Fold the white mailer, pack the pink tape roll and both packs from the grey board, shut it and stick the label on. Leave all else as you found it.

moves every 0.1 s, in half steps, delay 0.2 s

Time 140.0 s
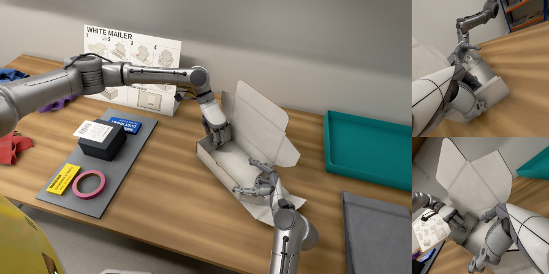C549 R537671359418528550553504585103t509493633i525611635m507614635r489543571e526660233 L512679402502600498442503581014t517462632i525432635m507432633r489455563e416614407

L498522499t501484495i499508498m499506498
L498518499t501484495
Rm493499501 L498512499497500501500t501482494i499508498m500506498
Rm493499501 L498508499496500500500t501481493i499509497m500507498r500500503e500498500
Lt502479492i499510496m500508497r500500502
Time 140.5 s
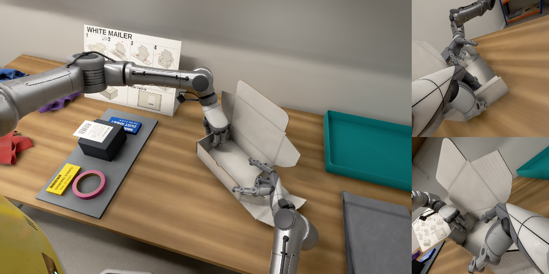C549 R537671359418528550553504585103t509493633i525611635m507614635r489543571e526660233 L512680402497600505442494581009t517461632i524435634m506436633r489455561e418612407

Rm493498500 Lt502478491i499511496m500509496
Lt502477491i499511496m499509496r500500501
Lt502476490i499512496m499510496
Lt503475490
Lt503474489i498512496
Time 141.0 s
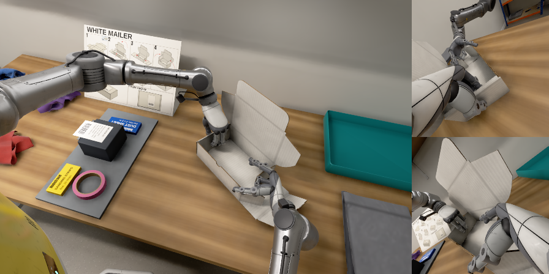C549 R537671359418528550553504585103t509492633i525611635m507613636r489543571e526660233 L512680402498600504442496581008t517461633i525436634m506437633r489454562e417612407

Lt503472488i498513495m500510495
Lt503472487m500511495r500501500
R501510498m493499499 Lt503471486m499511494
R501502498 Lt504470486i497514494m499512494r500500499
R501492498 Lt504469485
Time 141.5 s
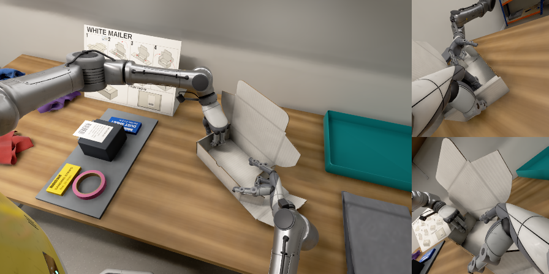C549 R537671359418528550553504585103t509493633i525611635m507612636r489543571e526660233 L512680402498600504442495581007t517461633i526437634m507438633r489454562e418611407

R499482497m495500500 Lt504468485i497515494m499512494
R497470494t500499500 Lt504467484m498513494
R488456489t499497500m501501500 Lt504467483i497516493m499513493
R477452487499502497500t501506501i500499500m505497500 Lt504467483
R470472497494504483500t502510501i500496500m506493500 Lt504467483
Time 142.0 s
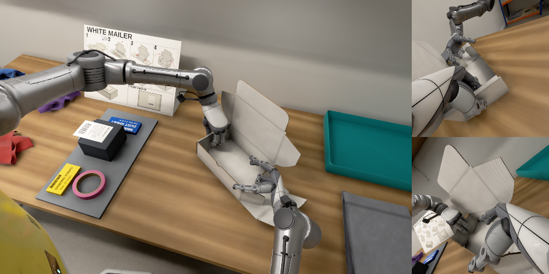C549 R536666359418526550553507584102t509493633i525611635m501612635r489544571e527659232 L512680402497600504442495581006t517460632i525437634m506438633r489453561e417611408

R466490508491506472500t502513500i500494499m504490500 Lt504467483
R463496516491508467500t502510500i501495499m501490501 Lt504467483m498513493
R462498515490508465500t501504500i500496498m500490500 Lt504467484
R462498515490508465500t501504500i500495499m500495500 Lt504467484
R462498515490510465500i500492500m500495500 Lt504467484
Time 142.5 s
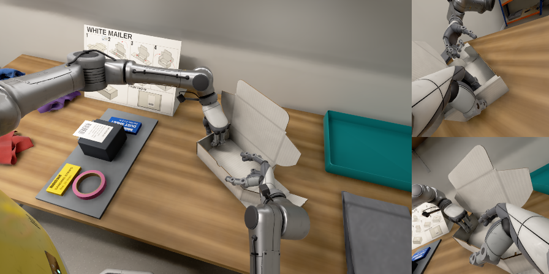C549 R528662360428547552559500581078t511507634i526601636m507600635r489544572e526660229 L512680402497600504442495582006t517460632i524437634m507438633r489453561e417611408

R462500515490510465500i500495500m500496500 Lt504467483
R462500515490508465500i500499500m500499500 Lt504467483
R462502515490508465500t500510500i500496500m500496500r500500499 Lt504467484
R462502515490508465500t500501500i500498500m500499500r500499500 Lt504467484
R460502514488508465500i500498500r500499500 Lt504467484
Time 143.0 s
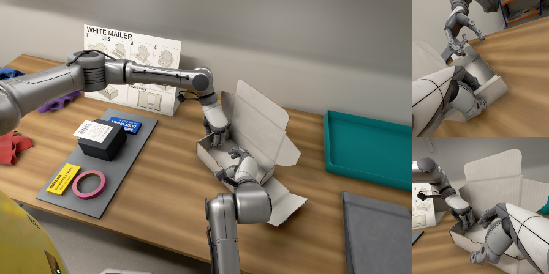C549 R519662364453572551563487576068t512510634i525594635m507593635r489544571e518665237 L512680402497600504442495582006t517460632i524437634m507438633r489453561e417611408

R460502514488508465500r500500501 Lt504467484
R462502515490508465500r500501500 Lt504467484
R461502517490508465500t500499500e495496541 Lt504467484m499514493
R461502517490510465500e525480542 Lt504467484
R463502516488510465500e531472547 Lt504467484
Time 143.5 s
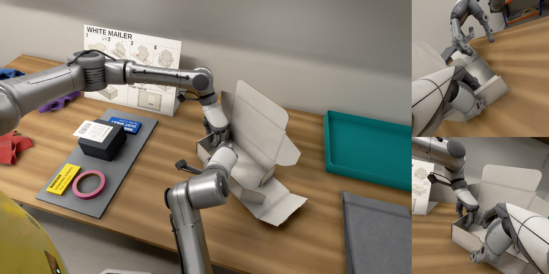C549 R510664368484587546563473573065t512511634i525592635m507592635r489544572e508668247 L512680402497600504442495582006t517460632i524437634m507438633r489453561e418611407

R464504514489508466500e508480551 Lt504467484
R461506519491506467500e486490552 Lt504467484i499515494
R462510534490506473500e475490560 Lt504467484
R467512550492504482500e472486565 Lt504467484
R468516565497502489500e471484564 Lt504467484
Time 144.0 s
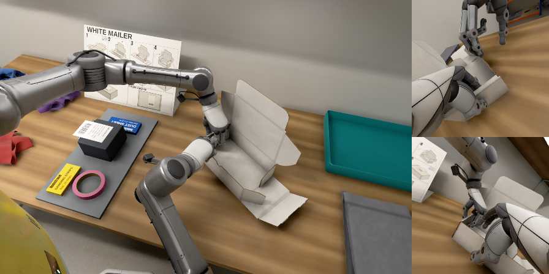C549 R501665373517591538558460571065t512510634i525592635m507592635r489544571e510664259 L512680402497600504442495582006t517460632i525437634m507438633r489453561e417611408

R475516564e473484556 Lt504467484
R484510544500500500500e484488537 Lt504467484
R493506521 Lt504467484
Lt504467484
Lt504467484
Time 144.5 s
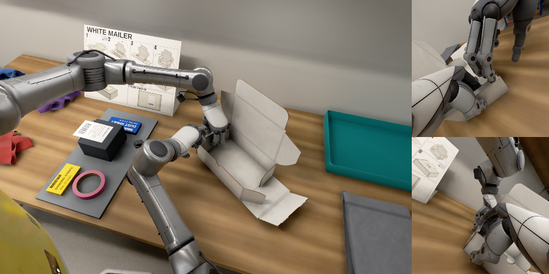C549 R494669387524591534557458571065t512510634i525592635m507592635r489544571e503660275 L512680402498600504442495581006t517459632i525437634m507438633r489453561e417611408

Lt504467484
Lt504467484
L498508496t504467484
Lt504467484
R502498497 Lt504468484
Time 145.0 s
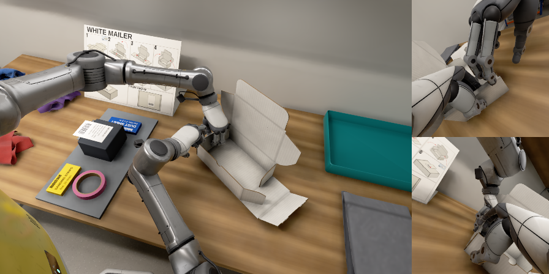C549 R494669388524591535557458571065t512510634i525592635m507592635r489544571e503660275 L512680402498600504442495581006t517459632i525437634m507438633r489453561e417611408

Lt504468484
Lt504468484
Lt504468484
Lt504468484
Lt504468484
R504504498 Lt504468484
R506512497500498500500 Lt504468484
R506518497 Lt504468484
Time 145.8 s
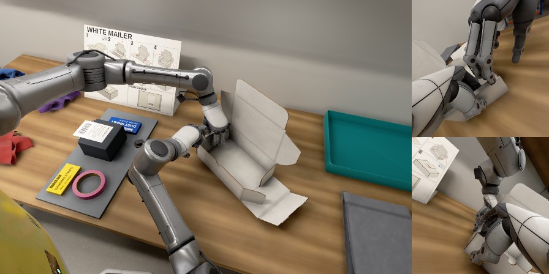C549 R495669388524591535557458571065t512510634i525592635m507592635r489544571e503660275 L512680402498600504442495581005t517459632i525437634m507438633r489453561e417611408

R504520498 Lt504468484
R505528496 Lt505468484
R505536496m500498501 L500508496501500503500t505468484
R506544497m500496502 L501506494502500504500t504468484
R508548498m500494503 L502506492504498505500t504468484
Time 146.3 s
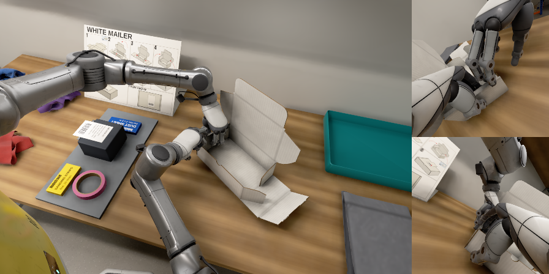C549 R495672387525590537555456571067t512510634i525592635m507595633r489544571e503661273 L511680403497600504442495581003t517459632i525439634m507440633r489453560e417612408

R510550499493500505500m500491504 L502506492508498507500t504468484
R511552501m500489505 L502504492509500508500t504468484m499513492r500500499
R511552501i500498500m500486505 L502502492509500508500t504468484
Rm500484506 L502502492508500509500t504468484
Ri499497500m500482506 L504502493508500509500t504468484
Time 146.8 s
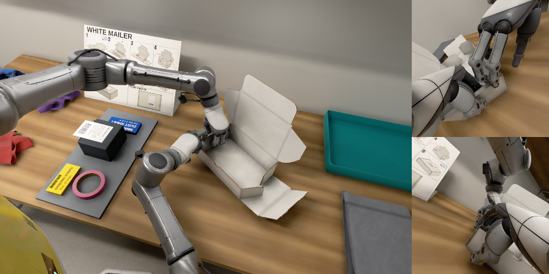C549 R495674387528587541554451569071t512510634i526594635m507600632r489544571e503662270 L511680402492599512442485580004t517459632i525438634m507439633r489454560e420610407

Ri499496500m500480506 L502504492511500509500t505468484
Ri499496500m500479505 L502504492511500509500t505468484
Ri499495500m500478504 L502502492509502508500t505468483
Rm500476504 L501502494508502507500t505467483
Rm500475503 L501504494508500507500t505467483
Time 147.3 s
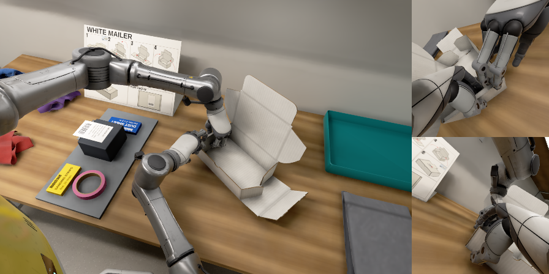C549 R495674386529586542553449568070t512510634i526593635m507599634r489544571e503663270 L512680402484596522443473578005t517460632i525438634m506439633r489454560e423608407

Rm500474503 L501504494506500506500t505467483
L500502496t505467483
L499502497501500503500t505467483
R510552506m501475500 Lt505467484
Rm501474500 L500502496t505467484
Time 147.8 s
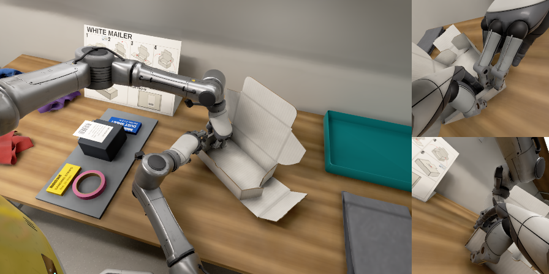C549 R495674386529586542553449567068t512510634i526591635m506597636r489544571e503663270 L512680402481595527445467577006t517460632i525438634m507438633r489454560e425607406

Lt505469484
R509536505m500473499e505492512 L499500497493500496500t504476489i498510496m499511494
R508516507 L498498499483500490500t503484494i499506498m500507497r500499500
R505500507i499499500 L497498501478500485500t502491497i499503499m500504498
R500488504i500501500m500476497 L496498500477500484500t501494499i500501500m500501500
R497480501i500502500 L497498498482500487500t501497500i500501500
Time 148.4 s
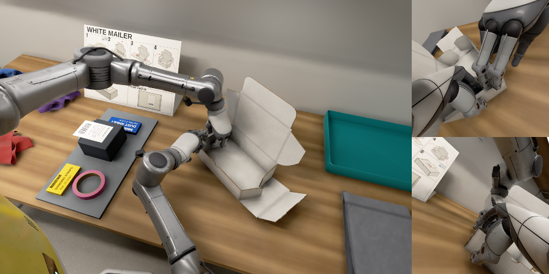C549 R496673387528587540554451569065t512510634i525589635m507593637r489544571e504662271 L512680402485597521443474578005t517460632i525437634m506438633r489453560e423608407

R495474497m500486496 L498500496489500491500t501498500i500499500m500500499r500501500
R498476496m500512500 L498500496494500494500t501500500m500499500r500501501
Rm500520501 Lt502498500i500501500m500501500r500501502
Rm500517501 Lt502499500m500501501r500501503
Rm500509500 Lt501499500r500501503
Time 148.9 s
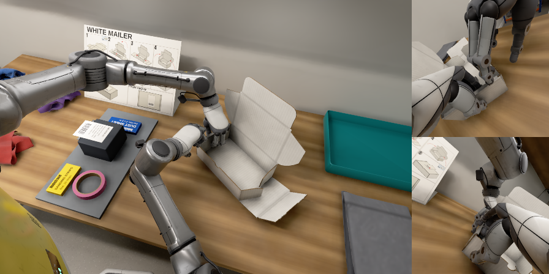C549 R496668388524590535556457571056t512510634i525591635m507574634r489544571e504660275 L512680402495600507442491581008t517461633i525436635m507437633r489453560e418611408

R502498497t500503500i501499500m500499500 Lt502497500r500501504
R517498482495488504500t501506500i501495500m500495500e533494482 Lt503486495i499507498m500506497
R537498463491474508500t501506500i500495500e566492457 Lt504473488i498513495m499512494r500500502
R547496453490468510500t501505500i500495500m500495500e578488443 Lt506465481i497518492m499517490r500500499
R548496452489468512500t501504500i500495500m500495500e581480443 Lt505466481m499516491
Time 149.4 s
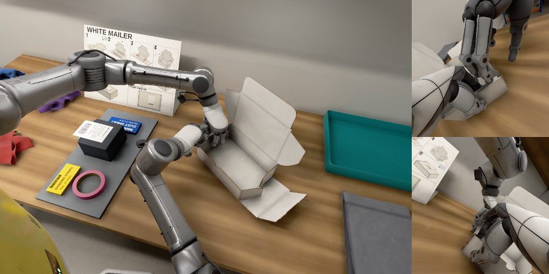C549 R497668386522591534554459574059t512513634i526589635m507588635r489544571e506660273 L512680402495600507442492581006t517460634i525437635m507438634r489455563e418611408

R547496453489468512500i500495500m500495500 Lt505465482i497518493m499516492r500499498
R547496453489466512500t501503500i500495500m500496500 Lt505465482m498516492
R547496453489466512500t501503500i500495500m500496500 Lt505465482
R547494453489466512500t501503500i500495500m500496500 Lt506465481
R547496453488466514500t501503500i500495500m500496500 Lt506465481
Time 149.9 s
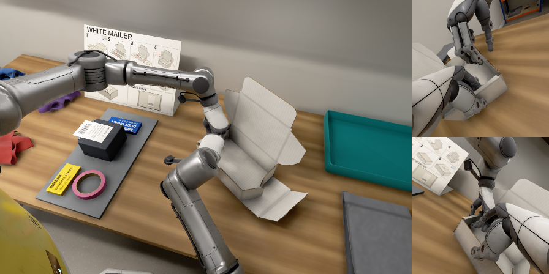C549 R509667374503596528532472591045t513519634i526581635m507580635r489544571e527654258 L512680402495600507442492581003t517458633i526438635m509439633r489453561e418611408

R546496455488466514500t501503500i500495500m500496500 Lt506465481
R546496455487468511500t501504500i500495500m500496500 Lt506465481
R548494456487468511500i500495500m500496500 Lt506465481
R548496456488466514500t501503500i500495500m500496500 Lt506465481i496517492m496517491r500500499
R548496456488468514500t500503500i500495500m500496500
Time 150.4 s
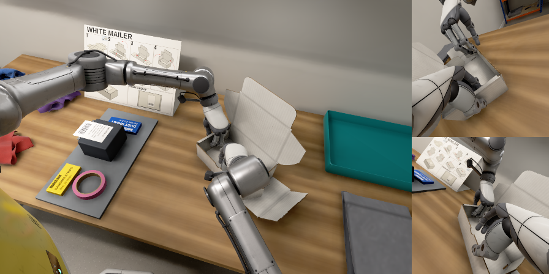C549 R521667362486598515504485599033t514524634i526573635m507574635r489544571e547638244 L512680402495600507441492581003t517458633i526438635m509439633r489453561e418611408

R548496456489468512500t500503500i500495500m500496500
R546496455487466511500t500503500i500495500m500496500
R546496455486466513500t501504500i500495500m500496500
R545496457486468513500i500495500m500496500
R544496459487468511500t501504500i500495500m500496500
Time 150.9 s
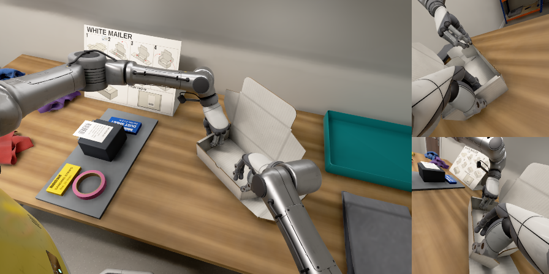C549 R533666349474596498474495596021t515529634i526565635m507567635r489544571e559619239 L512680402495600507441492581003t517458633i526439635m510439633r489453560e417611408

R543498460487468511500t501504500i500495500m500496500
R529516473491476508500i500495500m500495501
R510540490t501503501m500495501
R501554498t500503501m500495500 Li497516493m495518490
R500554500t501504500m500496499
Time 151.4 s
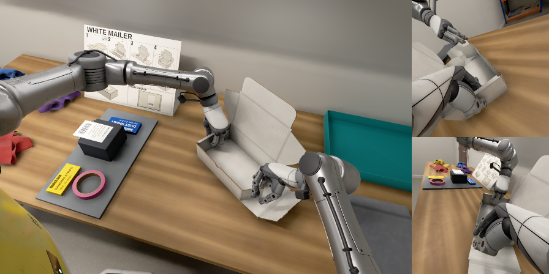C549 R544667339467592480449500586008t516534634i526557636m507561636r489544571e560614243 L512680402495600507442492581003t517458633i526439635m510439633r489453560e417611408

R505534512t501506500
R512510528t501506500
R511498534t501505500
R504496530i499499500m500499500
R500496528t501513495i498493497m499494497r500500498
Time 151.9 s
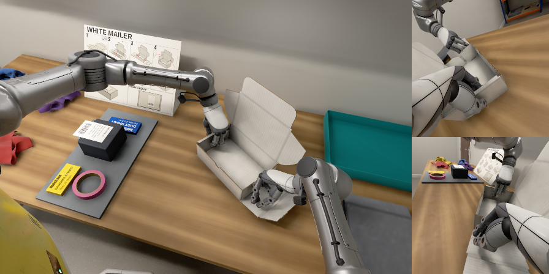C549 R546678342467592479448501585000t517541635i526555636m507555635r489544571e557619248 L512680402495600507442492581003t517458633i527439635m509439633r489453560e417611408

R498496529t503526488i496487494m499488493r500500497 Lt509464481
R494498527t504533483i495483492m498485491r500500497e492492534
R488498525t502524489i496487494m498490495r500500497 Lt509464481
R486496524t503514494i498492497m498496498r500500497 Lt509464480
R483498522t501505497i499497498m498501500r500500497 Lt509464480
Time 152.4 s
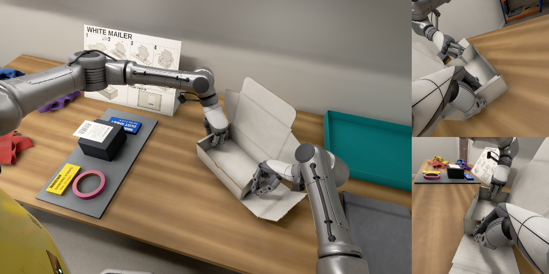C549 R546677350467592479448501585000t518547633i526554635m508551633r489544568e555618257 L512680402495600507442492581003t517458633i527439635m509439633r489453560e417611408

R481498521t500499500i500499500m499504502r500501497 Lt509464480
R480498519t500499500r500501497 Lt509464480
R475498516i500499500m500502501r500501498 Lt509464480
R471500514i500499499r500501500 Lt510464480m496518489
R472500509r500500502 Lt510464480
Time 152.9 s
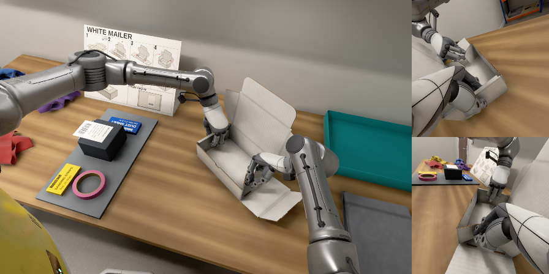C549 R542677356467592479448501585000t518545633i526555636m506553635r489545563e553618263 L512680402495600507442492581003t517458633i527439635m509439633r489453560e417611408

R471500506 Lt510464480
R470500504m501499500 Lt510464480
R470500499 Lt510464480
R479500497 Lt510464480m496519489
R490500497 Lt510464480
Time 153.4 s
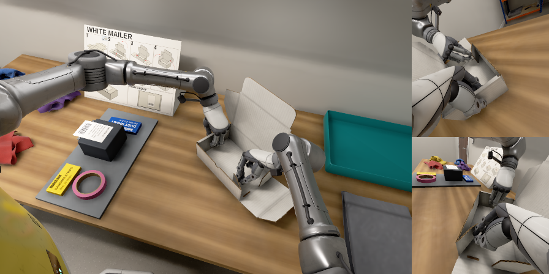C549 R535677359467592479448501585000t518544633i526555635m506554635r489545565e552619264 L512680402495600507442492581003t517458633i527439635m509439633r489453560e417611408

Rt500502499i499499500m500499499r500500501 Lt511464480
Lt511464480m497518490
R519498495 Lt511464480
R544494491 Lt511464480
R555490481i500498499 Lt511464480m496519488
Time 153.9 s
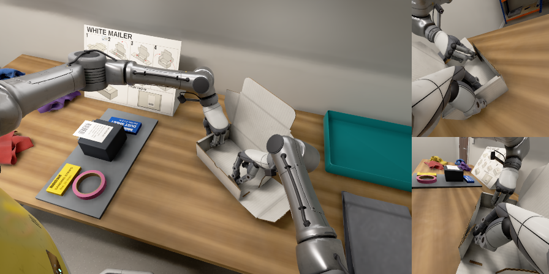C549 R532678359467592479448501585000t518544633i526555635m507553634r489545565e552620264 L512680402495600507442492581003t517458633i527439635m509439633r489453560e417611408

R553488468e511484488 Lt511464480i496515494m495520488
R541478461e517482475 Lt511464480m497519490
R526464459t500503500i499498499e520480470 Lt511464480m500517491
R513452468t500503500 Lt511464480
R505444482t500503500 Lt511464480m501515492
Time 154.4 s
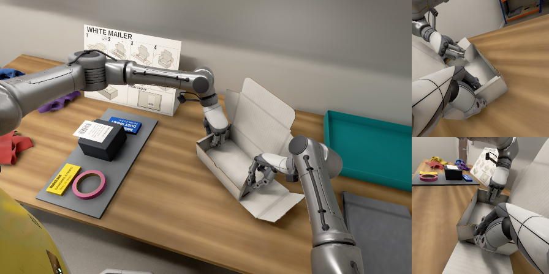C549 R544675353467592479448501585000t518544633i526555635m507553634r489545566e555617260 L512680402495600507442492581003t517458633i526439635m507439633r489453560e417611408

R500456491 Lt511464480i496516493m505512494
R499476495 Lt511464480m505512494
R499490497 Lt511464480m503514492
Lt510465481i497518493m501516491
R499498497 Lt510465481m500517491
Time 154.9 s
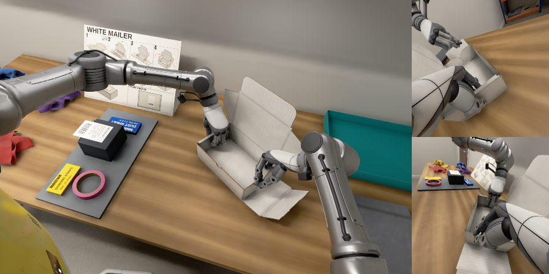C549 R547664349468592479448501585000t518545634i526555635m507554635r489545566e559612254 L512680402495600507442492581003t517458633i525438635m505439634r489453560e418611408

Lt510465481
Lt510465481
Lt510465480m502516491
Lt510465481m502515492
R496498500 Lt510465481i499518492m499517490
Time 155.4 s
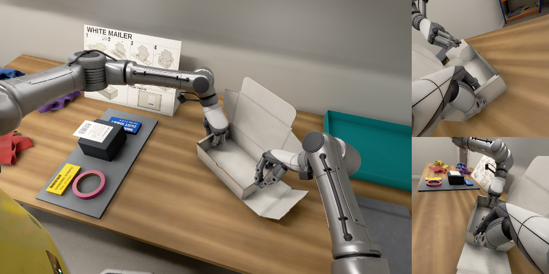C549 R547664348467592479448501585000t518545634i526555635m507554635r489545566e559611254 L512680402495600507442492581003t517458633i524438635m503439633r489453560e418611408

R496498500 Lt510465480m496519489
Lt510465481m498518490
Lt510465481i496517493
Lt510464480m500516491
R504498493505500496500t500502499i499498500m499500500 Lt510464481m501515492
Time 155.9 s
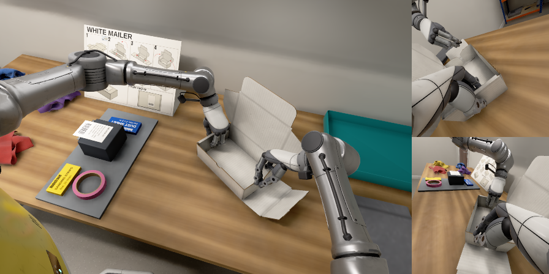C549 R546664349467592479448501585000t518545634i526555635m507554635r489545566e559611254 L512680402495600507442492581003t517458633i527438635m505440633r489453560e418611408

R519498483512498486500t499496500i500504501m500506501r500499502 Lt510465481
R531500474519496479500t498488500i501513501m500514501r500499505 Lt510465481
R536500470524496474500t498486500i500511499m501516500r500499505 Lt510465480m501516491
R534500469524496474500t498489500i500512499m500512500 Lt510465480
R534500469524496479500 Lt509465481m498517491
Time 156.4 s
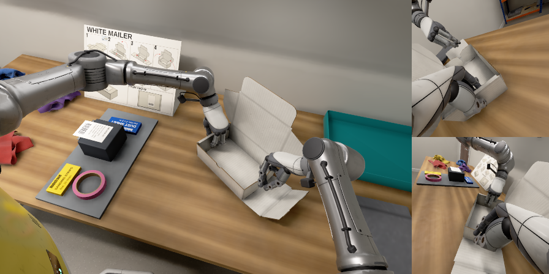C549 R551664346476596486447499584004t517540634i526560636m507560635r489544568e560611248 L512680402495600507442492581003t517458633i526438635m505439633r489453560e417611408

R536500465524496486500t501505500i500496500m500495500 Lt510464481m495519489
R539498460525498496500i500496500m500495500e499508442 Lt510464481
R541498457527500506500t501505500i500496500m500495500 Lt510465481m497518490
R544500456528500516500m500499500 Lt510465480m500516491
R544506456528500520500t501512496i499493498m500494497r500500498 Lt510464480m501515492
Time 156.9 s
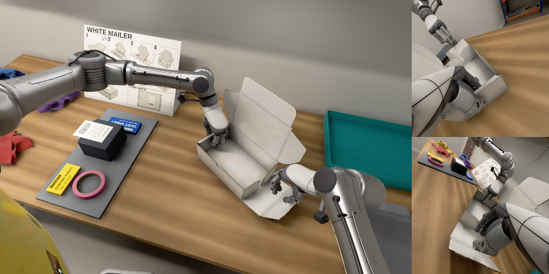C549 R562664338492599509443488581016t516535634i526566635m507567635r489544571e561613230 L512680402495600507442492581003t517458633i526438635m505439633r489453560e417611408

R541514461528500520500t500500501i500498500m500498500r500500501 Lt510464481
R535522467528500520500t500503499i499498499m500498499r500500501 Lt510464480m503514493
R527532474528498520500t501512496i499494498m500494498r500500498 Lt510465481m501516492
R514540483528498520500t499497501i500501501m500501501r499500500 Lt509465480
R502544497524500518500r500500501 Lt509465480i496518492m499516491
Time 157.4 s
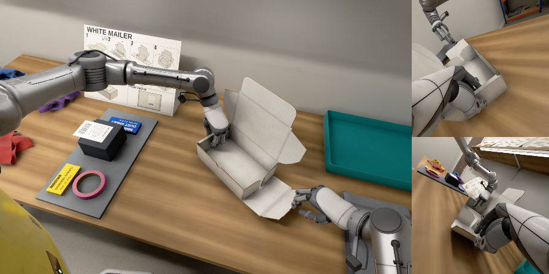C549 R573666328476591535448458574007t517540633i525563635m507563634r489543571e557622219 L512680402495600507442492581003t517458633i526438635m505439633r489453560e418611408

R491540508519500515500t498491503 Lt510464480i496517492m495518489
R480530523513500510500 Lt510465480m498517490
R472516530507500504500t500497500i500503500m500503500e491516527 Lt510465481m503515493
R467496534t499497500i500504500m500504500 Lt509465481m499517491
R467486534t500498500i500502500m500503500 Lt509465481m496518490
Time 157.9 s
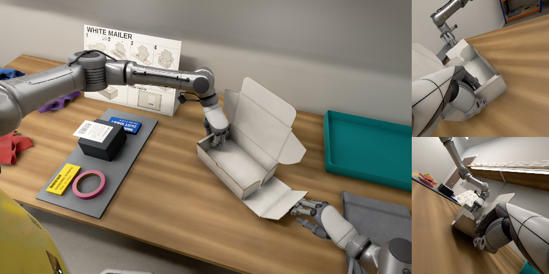C549 R573676329463577552456436563010t516537634i525564636m507564635r489544571e550635225 L512680402495600507442492581003t517458633i525438635m507439633r489453560e418611408

R470492533t499496500i500504500m500505500 Lt509465481m500516491
R474496529t500498500i500502500 Lt509465481m502515492
R476492526t499495500i500505500m500507501 Lt509465481m500516491
R475482523t500498500i500502500m500504501 Lt509465481m503515492
R475476523t499496500i500505500m500504500 Lt509465481
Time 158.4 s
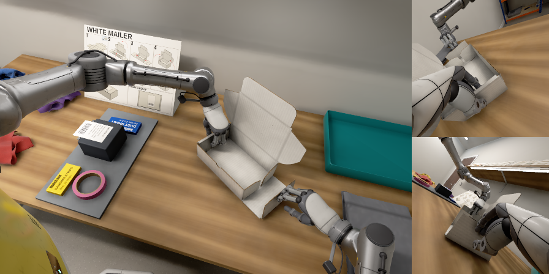C549 R565675338463576553456436562020t516533634i525569635m507570635r489544571e549636228 L512680402495600507442492581003t517458633i525438635m503439633r489453560e418611408

R473474526t500498500m500500499
R471474532502500501500t499495500i501507500m500502500e503496518 Lt509465481m498517491
R468478537503502502500t500498500i501505500m500501500e502498522
R463484541t499495499i501507500m500504500e499502527
R459492543500500500500t499493500i500510500m500506500e497502533 Lt509465481i497517493m495519489
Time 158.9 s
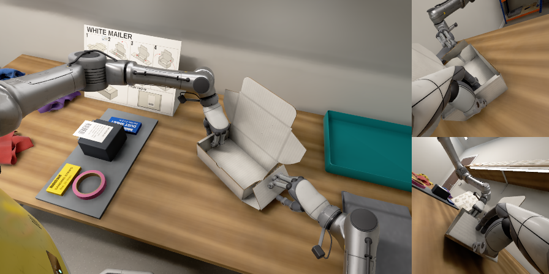C549 R559670345463576553456435562030t515528634i525574635m507574635r489544571e550636230 L512680402495600507442492581003t517458633i525438635m509439633r489453560e418611408

R458506545495500497500t498490500i500510500m500507500 Lt509465480
R463512541489500491500t499494500i500504500m500506500 Lt509465480
R471514532481500485500t500498500i500499500m500505500 Lt509465481m497518490
R481512521478500483500t500502500m500497500 Lt509465481
R489506512478500483500t500502500i500495500m500501500 Lt509465481
